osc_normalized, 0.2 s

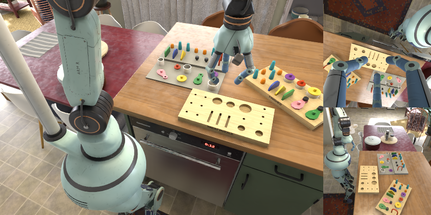R 193 -366 1295, 0 0 -100, 14 99 0, 48, tips 0 -33 147, 28 16 146, -28 16 146. Base. Camera -305 -461 1690, 58 37 -73, 48 -88 -6

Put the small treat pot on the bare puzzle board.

[0.000, 0.000, 0.000, 0.000, 0.000, 0.000, 0.32, 0.000, 0.000, 0.000, 0.000, 0.000, 0.000, 0.000, 0.000, 0.000, 0.040, -0.033, 0.009]
